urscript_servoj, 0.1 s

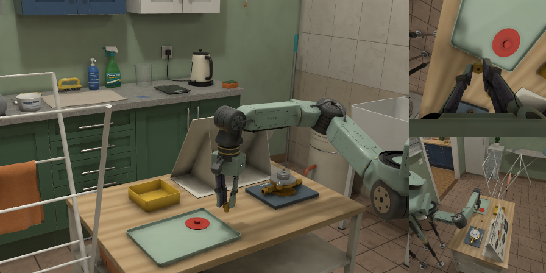R joints 43 109 -81 107 -69 94 -26, 672 107 85, 0 -1 -100, 100 3 -1, 21. Torso joints 617. Base. Camera 95 1178 681, 50 -81 -31, -85 -53 3
servoj([0.7503, 1.9075, -1.4080, 1.8643, -1.2011, 1.6323, -0.4542])
rq_move(210)
set_torso([0.617])
set_base([0.000, 0.000, 0.0000])

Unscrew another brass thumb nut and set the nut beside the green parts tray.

servoj([0.6543, 1.8931, -1.4729, 1.8432, -1.2354, 1.5766, -0.2301])
rq_move(218)
set_base([0.000, 0.000, -0.0001])
